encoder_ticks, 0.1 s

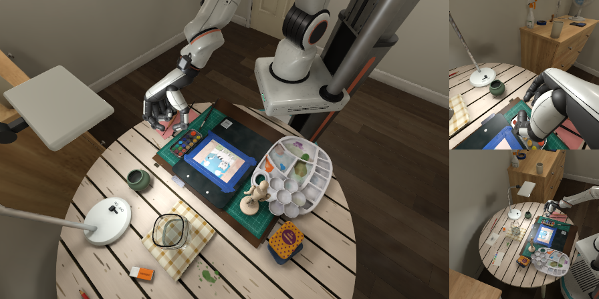R joints -26 7 132 -33 1 85, 545 288 119, 2 53 -85, 96 -24 -13, 12, tips 24 42 155, 25 90 157, 9 62 105, -14 57 94, -30 56 85. Torso joints 429. Camera 402 651 596, -5 -50 -86, -99 10 0
1756,2123,3545,1672,2056,3014,12,24,42,155,25,90,157,9,62,105,-14,57,94,-30,56,85,429

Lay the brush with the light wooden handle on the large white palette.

1762,2122,3523,1685,2134,2940,13,24,40,155,25,88,156,9,62,106,-14,57,94,-29,56,85,429
